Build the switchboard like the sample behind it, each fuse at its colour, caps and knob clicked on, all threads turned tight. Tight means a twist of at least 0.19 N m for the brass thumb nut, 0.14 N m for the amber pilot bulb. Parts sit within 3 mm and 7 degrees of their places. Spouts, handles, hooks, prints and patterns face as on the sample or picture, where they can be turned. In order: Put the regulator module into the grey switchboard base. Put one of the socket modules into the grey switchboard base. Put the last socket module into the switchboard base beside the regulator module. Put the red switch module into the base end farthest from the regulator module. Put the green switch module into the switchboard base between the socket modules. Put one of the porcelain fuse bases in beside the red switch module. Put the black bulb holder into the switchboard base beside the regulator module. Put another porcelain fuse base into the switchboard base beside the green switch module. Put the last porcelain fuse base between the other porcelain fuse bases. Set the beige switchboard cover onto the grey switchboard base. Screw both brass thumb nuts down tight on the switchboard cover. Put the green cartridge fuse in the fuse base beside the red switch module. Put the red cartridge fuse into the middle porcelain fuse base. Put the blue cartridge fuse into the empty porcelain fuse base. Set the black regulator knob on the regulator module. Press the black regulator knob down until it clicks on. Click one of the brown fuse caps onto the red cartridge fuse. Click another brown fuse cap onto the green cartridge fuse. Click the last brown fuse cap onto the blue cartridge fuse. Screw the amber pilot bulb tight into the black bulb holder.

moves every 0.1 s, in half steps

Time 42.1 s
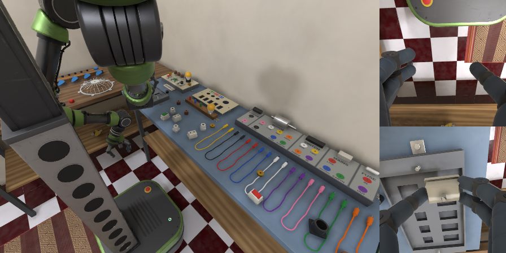C541 R436632489499600498422498438035t500474645i512526647m488526647e448586395 L396697422500600500417500444069t500544645i512458647m488458647e354594383

R473528524
R490524508
R498516501
R499512498501500502500
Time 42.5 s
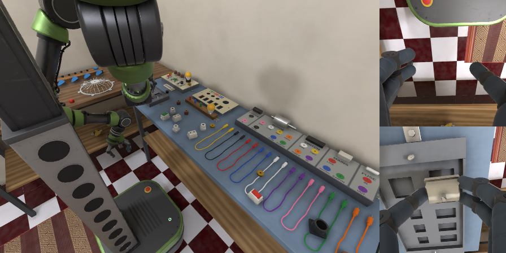C541 R434635491499600499423498436035t500474645i512526647m488526647e446584397 L396697422500600500417500444069t500544645i512458647m488458647e354594383

hold
hold
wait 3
R500500496
R503502492
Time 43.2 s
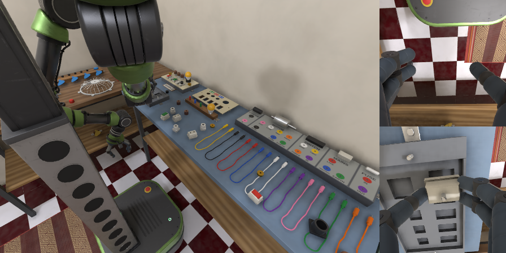C541 R434636491498600499423498436035t500474645i512526647m488526647e447584397 L396697422500600500417500444069t500544645i512458647m488458647e354594383

hold
hold
Rt500513497i500487496m500487496
hold
